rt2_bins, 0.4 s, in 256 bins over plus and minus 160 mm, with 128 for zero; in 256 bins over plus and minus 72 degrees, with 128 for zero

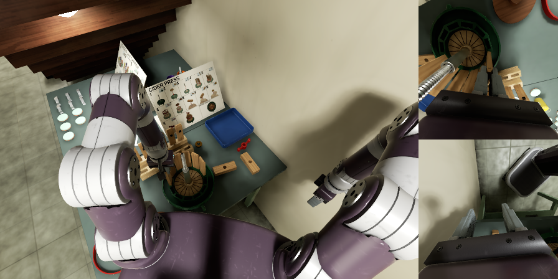R 339 -342 216, 0 0 -100, -78 63 0, 60. L 344 262 202, 1 -1 -100, -24 97 -1, 11. Base. Camera 13 13 971, 56 11 -82, 19 -98 0

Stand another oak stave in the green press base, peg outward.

0 128 128 128 128 128 128 94 128 128 123 128 128 127 255 128 128 128
